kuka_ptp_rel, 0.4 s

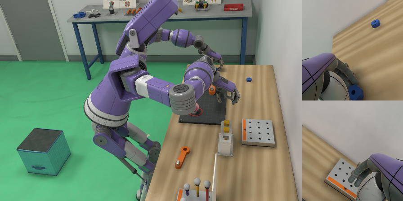R joints 127 56 -96 128 -122 86 -93, 490 -180 171, 0 0 -100, 97 -23 0, 45, tips 15 17 125, 24 77 125, 6 77 126, -10 40 66. L joints 84 73 -71 84 75 -38 10, 554 434 16, 0 0 -100, -100 8 0, 34, tips 15 -23 125, 23 -72 125, 7 -71 125, -10 -40 66. Torso joints 406. Base. Camera 216 -1323 970, -6 83 -55, 99 -1 -12

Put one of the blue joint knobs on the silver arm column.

R: GRIP(45.2)
L: PTP_REL {A1 -0.10, A2 -0.09, A3 -0.03, A4 -0.12, A5 -0.02, A6 0.14, A7 -0.02}
L: GRIP(11.3)
L: SET_thumb({thumb_x 0.2, thumb_y -2.9, thumb_z -0.4})
L: SET_index({index_x 0.0, index_y 6.5, index_z 0.0})
L: SET_middle({middle_x 0.0, middle_y 4.8, middle_z 0.0})
